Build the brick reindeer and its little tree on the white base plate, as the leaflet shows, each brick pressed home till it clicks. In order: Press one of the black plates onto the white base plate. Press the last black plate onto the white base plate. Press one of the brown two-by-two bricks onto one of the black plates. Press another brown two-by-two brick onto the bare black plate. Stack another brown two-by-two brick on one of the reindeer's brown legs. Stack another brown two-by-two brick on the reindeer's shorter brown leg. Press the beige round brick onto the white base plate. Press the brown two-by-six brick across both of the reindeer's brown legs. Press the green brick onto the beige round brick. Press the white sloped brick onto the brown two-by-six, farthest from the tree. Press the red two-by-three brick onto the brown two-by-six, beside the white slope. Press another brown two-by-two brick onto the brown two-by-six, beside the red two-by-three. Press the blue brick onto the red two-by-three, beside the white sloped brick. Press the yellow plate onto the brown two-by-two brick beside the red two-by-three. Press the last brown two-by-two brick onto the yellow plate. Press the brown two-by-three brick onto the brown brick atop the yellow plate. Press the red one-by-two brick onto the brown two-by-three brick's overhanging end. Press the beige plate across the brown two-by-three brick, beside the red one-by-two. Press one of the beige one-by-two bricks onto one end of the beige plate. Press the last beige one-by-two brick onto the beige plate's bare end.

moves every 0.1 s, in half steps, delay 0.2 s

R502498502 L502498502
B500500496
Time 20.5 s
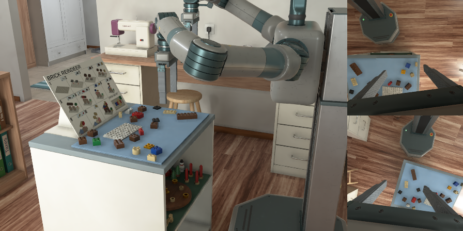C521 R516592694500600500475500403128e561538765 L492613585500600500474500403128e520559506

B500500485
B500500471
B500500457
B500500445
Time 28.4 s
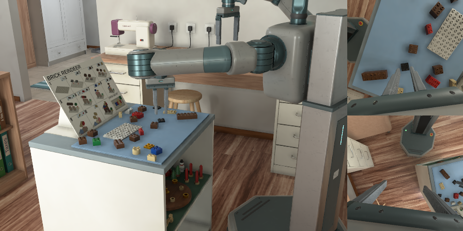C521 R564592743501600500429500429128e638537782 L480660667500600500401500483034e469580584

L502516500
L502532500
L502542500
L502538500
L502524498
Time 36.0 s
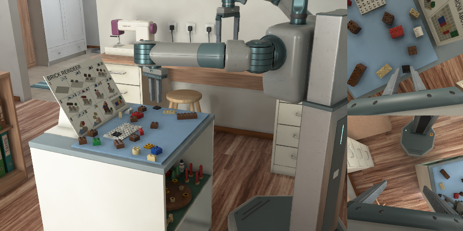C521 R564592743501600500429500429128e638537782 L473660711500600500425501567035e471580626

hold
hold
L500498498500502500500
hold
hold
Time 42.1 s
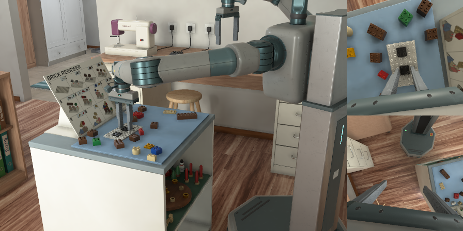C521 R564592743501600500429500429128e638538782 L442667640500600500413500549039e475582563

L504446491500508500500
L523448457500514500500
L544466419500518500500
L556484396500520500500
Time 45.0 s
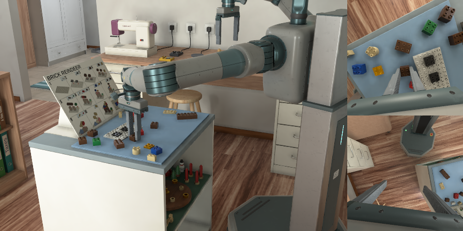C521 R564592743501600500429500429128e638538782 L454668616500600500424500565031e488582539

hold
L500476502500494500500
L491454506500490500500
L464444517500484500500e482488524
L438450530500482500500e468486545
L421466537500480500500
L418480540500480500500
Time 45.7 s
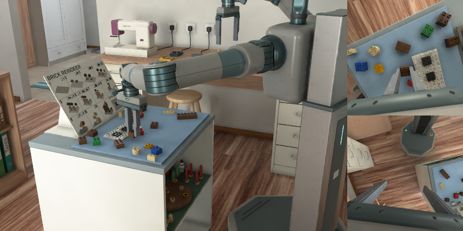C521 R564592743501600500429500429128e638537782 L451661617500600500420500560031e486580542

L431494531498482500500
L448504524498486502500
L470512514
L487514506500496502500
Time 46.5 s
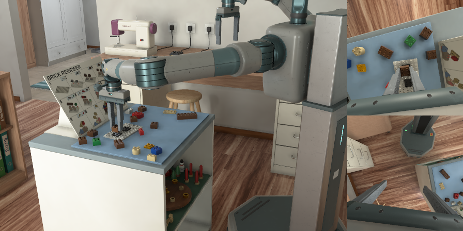C521 R564592743501600500429500429128e638537782 L435661624500600500412500548031e479580553

L504498499
hold
L502500500
L499504504
L499506504
L501506504
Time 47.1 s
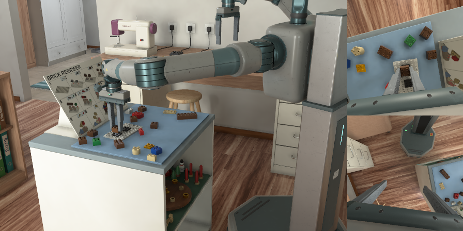C521 R564592743501600500429500429128e638537782 L435662624500600500412500548031e479580553

L502506502
L502508502
L502514500
L502524500
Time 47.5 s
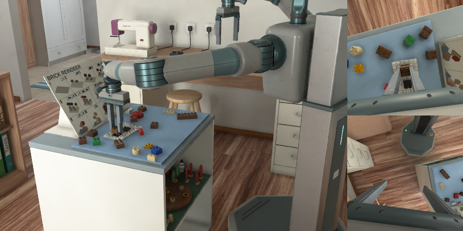C521 R564592743501600500429500429128e638537782 L434663625500600500412500548031e479581554

L502526500
hold
L502522500500500500500
hold
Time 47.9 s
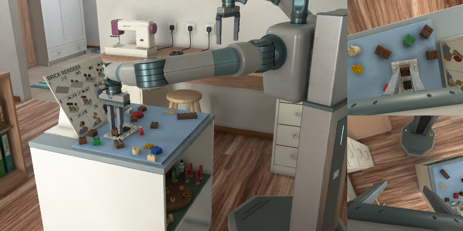C521 R564592743500600500429500429128e638537782 L434665625500600500412500548031e479581554

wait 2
L504510499
L504500499500500500514
L504498499
hold
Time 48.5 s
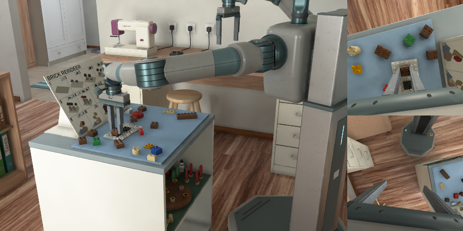C521 R564592743500600500429500429128e638538782 L434665625500600500412500548031e479581554

hold
L504488499
L502472500
Re496502499 L500450500500498500500e498482502
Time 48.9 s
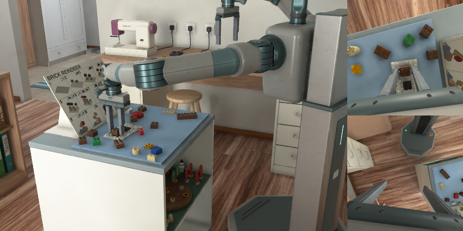C521 R564592743501600500429500429128e638537782 L434665625500600500412500548045e479582554

L490422502
L476406504500498500497
L449416508
L423442510
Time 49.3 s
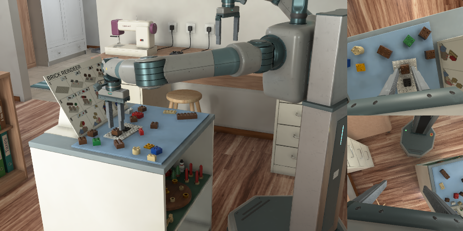C521 R564592743501600500429500429128e638537782 L434658625500600500412500548045e479579553

L403480514
L399510515500498500500
L409538513
L427556510e476516570
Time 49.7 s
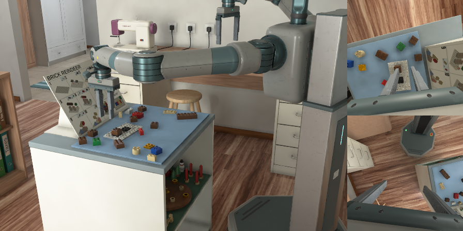C521 R564592743501600500429500429128e638537782 L420648627501600500412501547042e475577564

L452560505499498504500
L474554503
L490536500
hold
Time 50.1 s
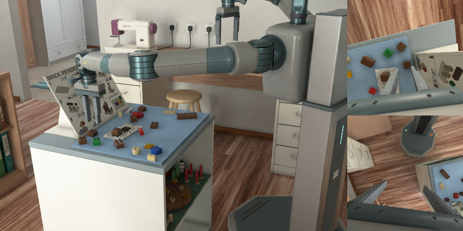C521 R564592743501600500429500429128e638537782 L409656629502600500411501547042e472579572

hold
hold
hold
L502514500
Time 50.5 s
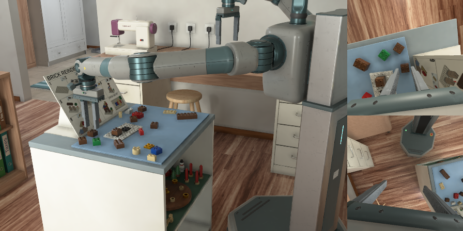C521 R564592743501600500429500429128e638537782 L407660629500600500411500546042e472581573

L502530500
L502540500
L504536499
L504522499
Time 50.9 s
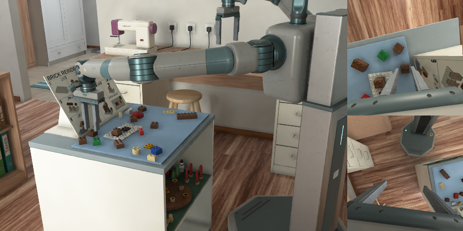C521 R564592743501600500429500429128e638537782 L407665629500600500411500546042e472582574

hold
hold
L502496500500500500460
hold
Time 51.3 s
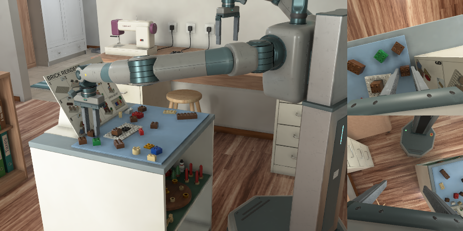C521 R564592743501600500429500429128e638537782 L407668629500600500411500546042e472584574

hold
hold
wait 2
L515476503
L532454508500502500500
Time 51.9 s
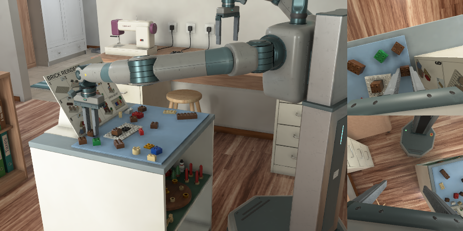C521 R564592743501600500429500429128e638537782 L407668628500600500411500546031e472584574

L562440517
L590440524500502500500
Re496502499 L611450528e514478455
L622464530500502498500e513484461
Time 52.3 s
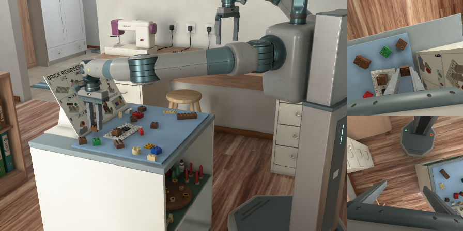C521 R564592743501600500429500429128e638537782 L415660631499600500412499547031e473581568

L622482530e511490472
L613498528e508498478
L590514522500502498500
L564526515
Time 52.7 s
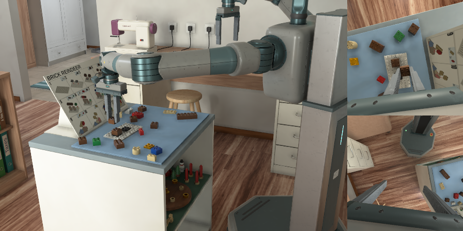C521 R564592743501600500429500429128e639537782 L435656636499600500412499548031e476578561

L538530509
L519526505
hold
hold
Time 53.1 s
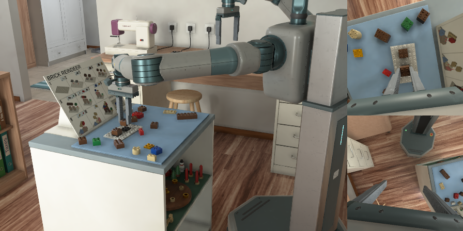C521 R564592743501600500429500429128e638537782 L443661638500600500412500548031e476580561

hold
hold
L501502504
L499506506
L499508506
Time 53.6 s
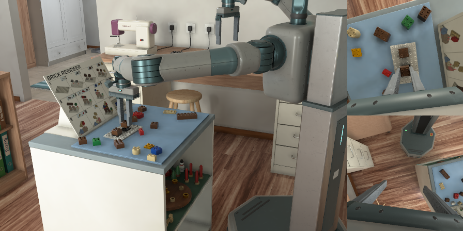C521 R564592743501600500429500429128e638537782 L443661638500600500412500548031e476580561

L501506504
L500506502
L502510500
L502520500
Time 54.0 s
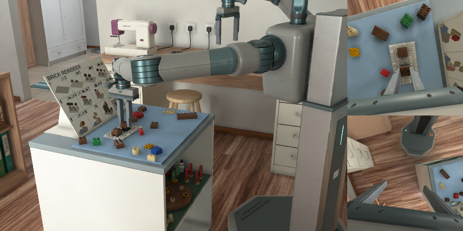C521 R564592743501600500429500429128e638537782 L442663639500600500412500548031e475580562

L502526500
L502528500
hold
hold
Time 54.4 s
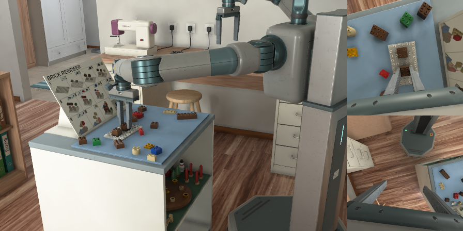C521 R564592743500600500429500429128e638537782 L442665639500600500412500548031e475581562

hold
L502510500
L504500499500500500514
L504498499
L502492500
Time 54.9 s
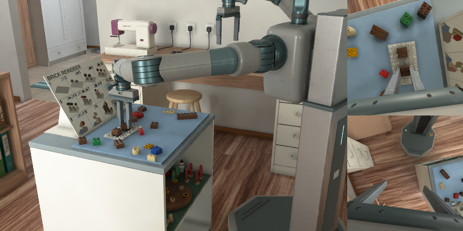C521 R564592743500600500429500429128e638537782 L442665639500600500412500548036e475581562

hold
L504488499
L502472500500496500500
L504450501500490500500
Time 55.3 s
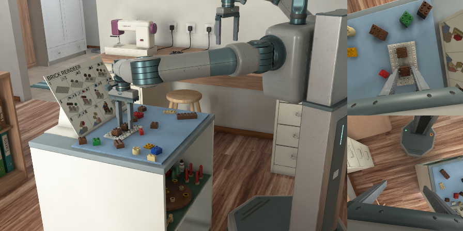C521 R564592743501600500429500429128e638537782 L442665639500600500412500548045e475581562

L513426504500482500500
L528414509500478500497e502474498
L558436516500476500500e502478498
L584468525500476500500e499486504
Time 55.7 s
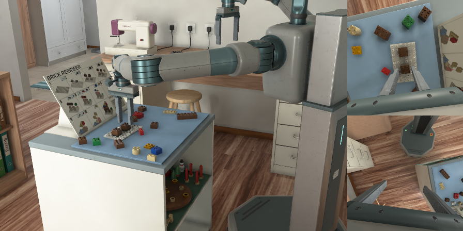C521 R564592743501600500429500429128e638537782 L443658639500600500410500544045e476580561

L601504530500476498500
L605522531500476498500
L601532530500476498500
L593536528500478500500
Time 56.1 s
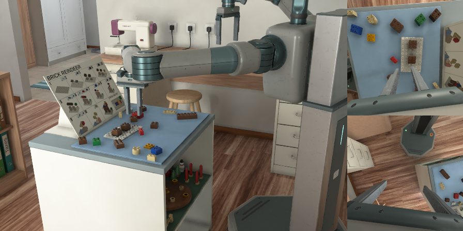C521 R564592743501600500429500429128e638537782 L454651643499600500405499531042e476577560

L573536523500480498500
L554532516500484498500
L534522510500488498500
hold
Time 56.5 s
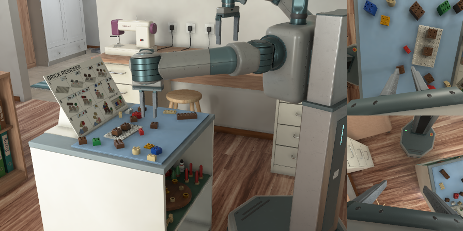C521 R564592743501600500429500429128e638537782 L469657648499600500402499518042e475579563

hold
hold
hold
L502516500
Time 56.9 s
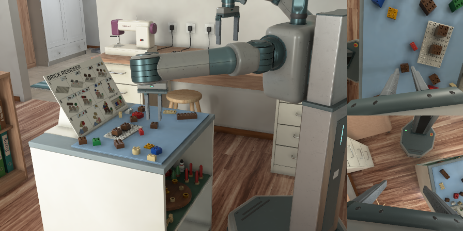C521 R564592743501600500429500429128e638537782 L473660649500600500401500513042e474580565

L502532500
L504542497
L504536499
L502524500
hold
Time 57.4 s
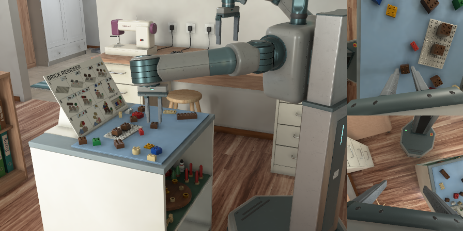C521 R564592743501600500429500429128e638537782 L473665649500600500401500513042e474582565

hold
L504498499500500502460
Le498494502
hold
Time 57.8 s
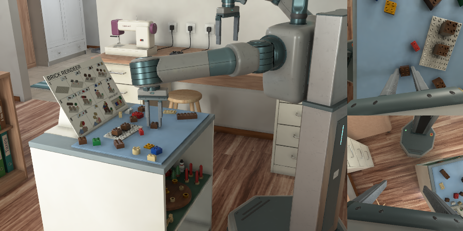C521 R564592743501600500429500429128e638537782 L473668649500600500401500513042e474583566

hold
hold
hold
L491478494500506500500
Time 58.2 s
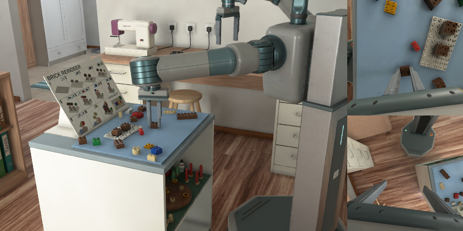C521 R564592743501600500429500429128e638537782 L474668649500600500401500513031e474582566

L477458484500512500500
L451446468500518500500
L430446454500520500500
L414454443500522500500
L405462438500524500500
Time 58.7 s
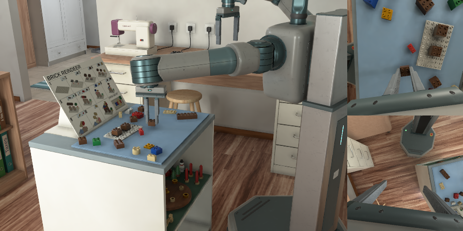C521 R564592743501600500429500429128e638537782 L468662645500600500402500520031e476580561

L403470437500524500500
L403474437500524502500
Re498502500 L407482438498524502500e509492482
L414488443498524502500
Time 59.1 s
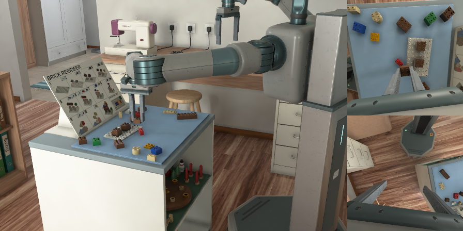C521 R564592743501600500429500429128e638537782 L454656637501600501405500531031e478579555

L428496452498522502500
L446502463500518502500
L469510477
L486512490
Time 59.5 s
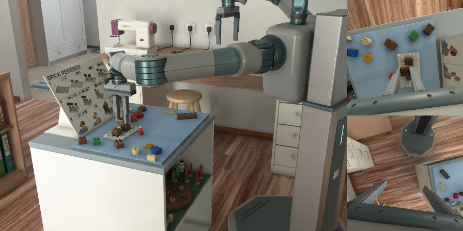C521 R564592743501600500429500429128e639537782 L439654627501600500410500544031e480578552

L497510496
hold
L502500500
hold
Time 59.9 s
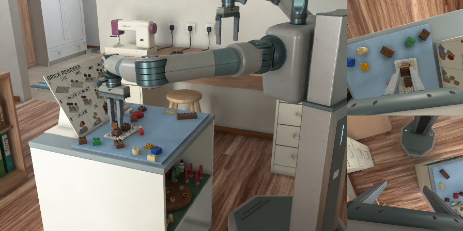C521 R564592743501600500429500429128e639537782 L435657624500600500412500548031e480579552

hold
L501500506
L499504508
L499506508
L501508504
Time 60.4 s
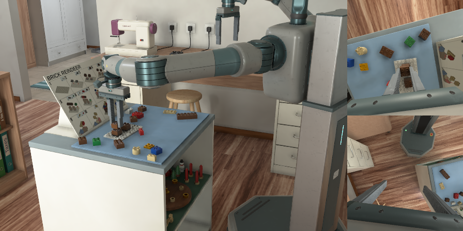C521 R564592743501600500429500429128e639537782 L435657625500600500412500548031e480579552

L502508502
L502510500
L502518500
L502526500
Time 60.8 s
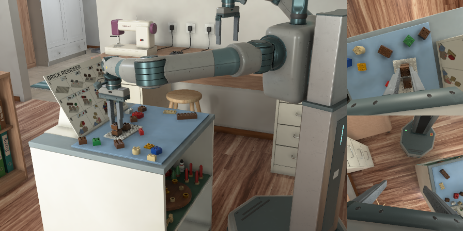C521 R564592743501600500429500429128e639537782 L435659625500600500412500548031e479579553

L502528500
hold
hold
hold
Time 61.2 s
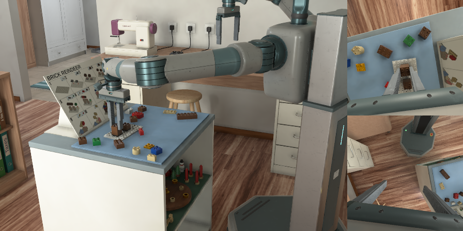C521 R565592743500600500429500429128e638537782 L435660625500600500412500548031e479580554

hold
L504510499
L504500499500500500514
L504498499
hold
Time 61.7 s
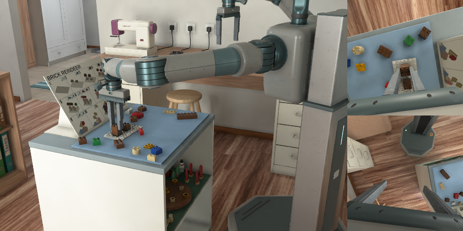C521 R564592743501600500429500429128e638537782 L435661625500600500412500548045e479580554

hold
L504488499500498500500
L502470500500490500500
L503448504500482500500
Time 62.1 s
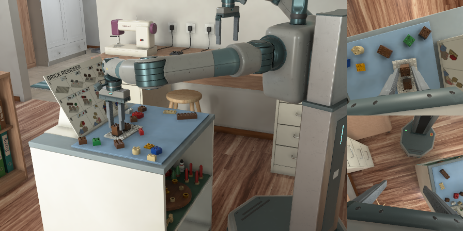C521 R564592743501600500429500429128e639537782 L435660625500600500412500548045e479580553

L507424517500472500500
L513416538500464500497e489474527
L523436569500460500500e479476549
L530466596500458500500e470482571
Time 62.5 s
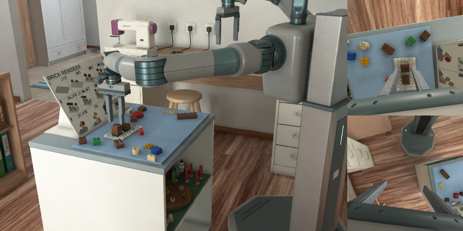C521 R564592743501600500429500429128e639537782 L435650627500600500406500535041e479578554

L537498611498458500500e467490585
L538516617500458500500
L538526615500460500500
L537534611500460500500
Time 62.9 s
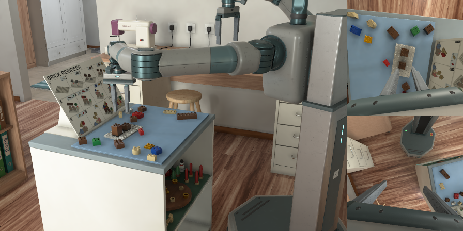C521 R564592743501600500429500429128e639537782 L440647642500600500401500514042e475575562

L534542604500460500500
L532548594502460500500
L523548571502464500500
L517544548502470500500
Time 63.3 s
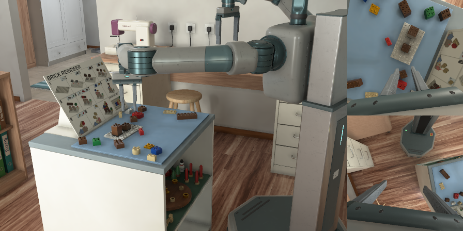C521 R564592743501600500429500429128e638537782 L445653661500600499400500491042e471576578

L511530524500480500500
hold
hold
hold
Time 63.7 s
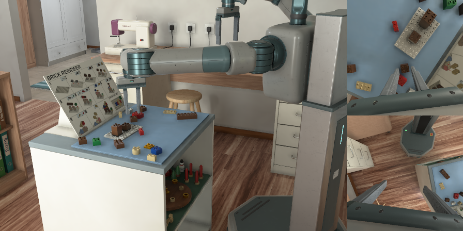C521 R564592743501600500429500429128e638537782 L447660669500600499403500474042e469580587

hold
L502514500
L502530500
L502540500
L502536500e499512508
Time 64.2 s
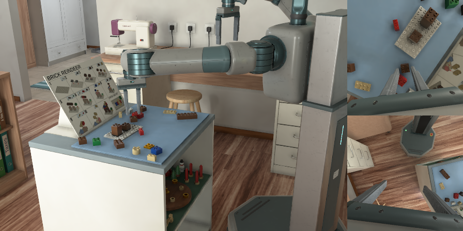C521 R564592743501600500429500429128e638537782 L448662669500600500404500474042e469580587

L502524500e499508508
Le499500506
hold
L502498502500500502460
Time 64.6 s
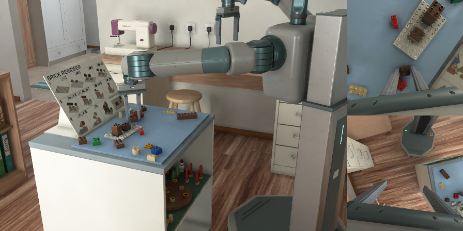C521 R564592743501600500429500429128e638537782 L447668669500600499404500474042e469582588

L502496500
hold
hold
hold
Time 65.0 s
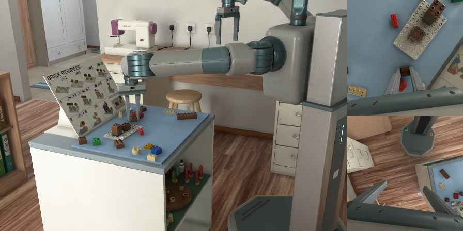C521 R564592743501600500429500429128e639538781 L447668669500600500404500474030e469582588

hold
L502484491500512500500
L500470480500524500500
L497458460502536500500
L493456442500542500500
L491460428500546500500
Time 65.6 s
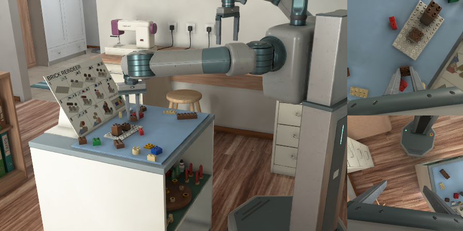C521 R564592743501600500429500429128e638538781 L447665667500600500402500482031e469581585

L490462425500550500500
L490466423500550498500
L489470421498550498500
L490476423498548500500
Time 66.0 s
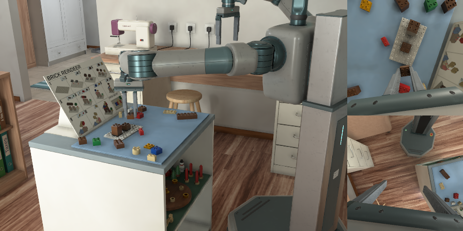C521 R564592743501600500429500429128e639538781 L446659657500600500400500505031e471579576

L493480428500548500500
L493488440500542500500
L496496454500536500500
L499506474
